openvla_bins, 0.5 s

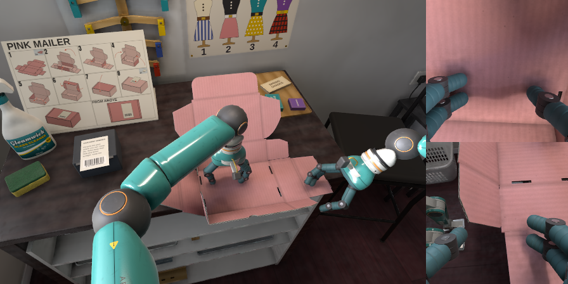R 288 142 713, -64 59 49, -18 -74 65, 64, tips 0 -41 146, 12 40 147, -12 40 147. L 40 106 762, -1 66 75, -98 13 -12, 64, tips 0 41 145, 12 -40 146, -12 -40 146. Base. Camera 662, 1 -66 -75

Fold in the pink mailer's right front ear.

127 127 129 128 128 128 131 128 128 128 128 128 128 128 128 128 128 128 128 128 128 128 132 128 128 128 128 127 129 128 128 128 128 128 128
